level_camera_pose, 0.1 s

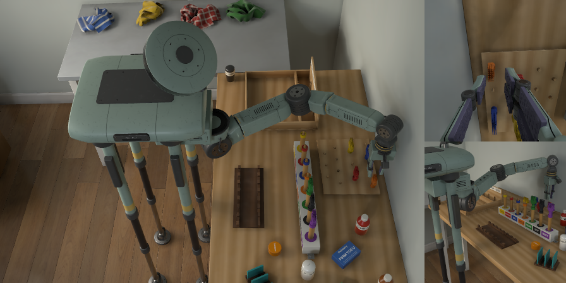R 510 1559 1108, -1 100 0, -100 -1 9, 30. Base. Camera 1680, -5 77 63, 100 7 0
R627890527499600500400499509030 B500500500

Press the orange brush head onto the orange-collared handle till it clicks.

R629892528500600500400500509030
